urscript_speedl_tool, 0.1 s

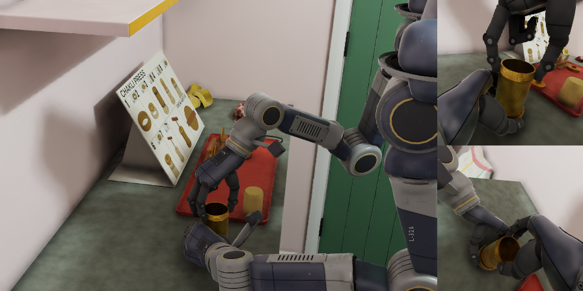R 11 603 924, 0 100 0, -90 0 -44, 50, tips 15 13 124, 24 77 125, 6 79 125, -10 43 56, -22 42 51. L 15 684 928, 27 61 74, 84 23 -49, 58, tips 15 -11 124, 22 -83 126, 4 -84 125, -12 -83 121, -28 -80 109. Base. Camera 1511, 1 44 90, 100 -3 0

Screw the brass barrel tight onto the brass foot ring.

speedl(in_tool([0.006, -0.005, 0.008, -0.06, 0.02, 2.08]), a=5) # right
rq_move(163) # right
set_thumb([-0.005, -0.026, 0.001]) # right
set_index([0.000, 0.000, 0.000]) # right
set_middle([0.000, 0.000, 0.000]) # right
set_ring([0.000, 0.000, 0.000]) # right
set_little([0.000, 0.000, 0.000]) # right
speedl(in_tool([0.000, 0.000, 0.000, 0.00, 0.00, 0.00]), a=5) # left
rq_move(142) # left
set_thumb([0.000, 0.000, 0.000]) # left
set_index([0.000, 0.000, 0.000]) # left
set_middle([0.000, 0.000, 0.000]) # left
set_ring([0.000, 0.000, 0.000]) # left
set_little([0.000, 0.000, 0.000]) # left
set_base([0.000, 0.000, 0.00])
